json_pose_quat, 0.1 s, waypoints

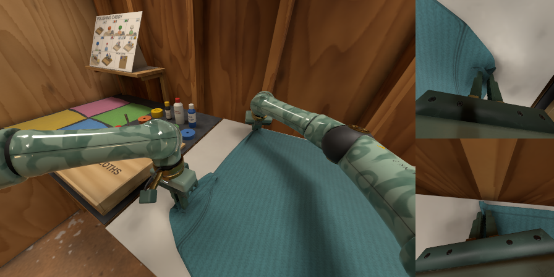R 760 -482 837, 45 -34 -82, -54 -84 5, 7. L 481 -43 835, -9 -8 -99, 76 64 -12, 12. Base. Head -20 34. Camera 232 -30 1215, 77 -28 -57, -34 -94 0
{"right": {"position": [0.760, -0.482, 0.837], "rotation": [0.107, 0.918, -0.262, 0.277], "gripper": 0.007}, "left": {"position": [0.481, -0.043, 0.835], "rotation": [0.023, -0.422, -0.905, 0.056], "gripper": 0.012}, "base": [0.000, 0.000, 0.000], "head": [-0.350, 0.601]}

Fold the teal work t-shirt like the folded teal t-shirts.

{"right": {"position": [0.761, -0.483, 0.836], "rotation": [0.100, 0.919, -0.261, 0.277], "gripper": 0.002}, "left": {"position": [0.481, -0.043, 0.831], "rotation": [0.027, -0.423, -0.904, 0.057], "gripper": 0.006}, "base": [0.000, 0.000, -0.001], "head": [-0.338, 0.606]}
